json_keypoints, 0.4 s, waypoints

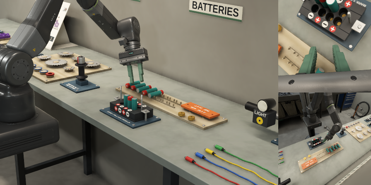R 561 -58 112, -19 -47 -86, -59 76 -28, 30. Camera -532 -1463 693, 58 74 -34, 79 -62 1
{"arm": {"points": [584.4, -1.6, 215.8, 576.1, -76.8, 119.4, 546.6, -39.2, 105.4]}}

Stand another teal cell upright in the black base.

{"arm": {"points": [591.4, -14.1, 206.2, 608.8, -56.4, 92.5, 597.8, -8.7, 83.9]}}
